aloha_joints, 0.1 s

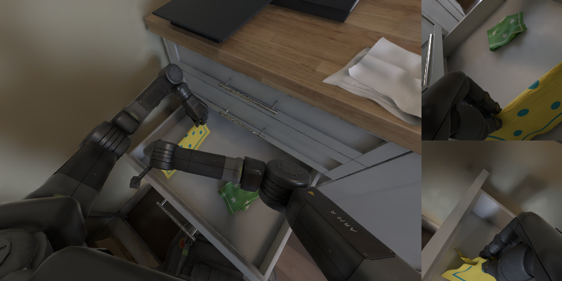R joints 65 -18 -88 75 29 -62 32, 365 304 579, 0 0 -100, 45 89 0, 0, tips 13 37 125, 24 46 124, 4 48 126, -12 47 122, -27 49 110. L joints 66 29 -44 60 86 -95 -98, 565 205 580, 3 -1 -100, 45 89 0, 0, tips 15 -39 125, 24 -49 125, 4 -49 126, -12 -47 122, -28 -49 109. Torso joints 110. Base. Head 14 46. Camera 211 22 1154, 44 17 -88, 23 -97 -7
[1.159, 0.501, -0.777, 1.055, 1.497, -1.650, -1.717, 0.00, 0.015, -0.039, 0.125, 0.024, -0.049, 0.125, 0.004, -0.049, 0.126, -0.012, -0.047, 0.122, -0.028, -0.049, 0.109, 1.137, -0.321, -1.528, 1.314, 0.505, -1.077, 0.559, 0.00, 0.013, 0.037, 0.125, 0.024, 0.046, 0.124, 0.004, 0.048, 0.126, -0.012, 0.047, 0.122, -0.027, 0.049, 0.110, 0.110, 0.000, 0.000, 0.000, 0.244, 0.804]

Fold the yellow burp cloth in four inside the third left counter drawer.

[1.171, 0.524, -0.759, 1.117, 1.514, -1.674, -1.665, 0.00, 0.017, -0.064, 0.115, 0.019, -0.036, 0.120, 0.005, -0.043, 0.122, -0.012, -0.047, 0.122, -0.028, -0.049, 0.109, 1.177, -0.324, -1.507, 1.359, 0.536, -1.128, 0.571, 0.00, 0.018, 0.062, 0.115, 0.019, 0.035, 0.120, 0.005, 0.041, 0.122, -0.012, 0.047, 0.122, -0.027, 0.050, 0.110, 0.109, 0.000, 0.000, 0.000, 0.244, 0.804]
